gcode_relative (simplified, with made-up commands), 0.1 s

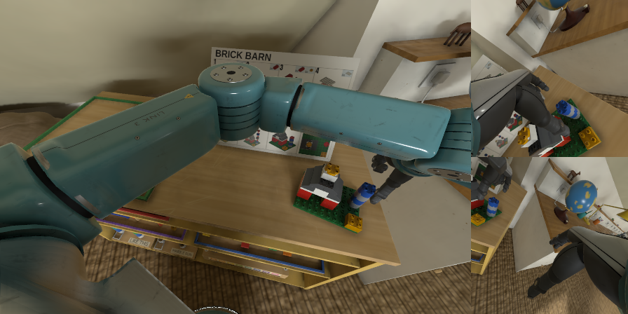R 455 -355 199, 0 0 -100, 100 0 0, 96, tips 15 -12 123, 21 106 124, 4 106 125. L 590 -107 119, 0 0 -100, -100 -8 0, 62, tips 15 6 125, 15 -98 125, 6 -44 75. Base. Head 32 49. Camera 229 41 457, 56 35 -76, 53 -85 0

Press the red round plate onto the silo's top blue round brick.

T2 G91 G1 X0.7 Y19.3 Z12.6 A-0.1 B0.2 C-0.7 S45.3
T2 M100 (thumb) -0.3 -2.0 -2.6
T2 M100 (index) 0.0 2.7 -4.2
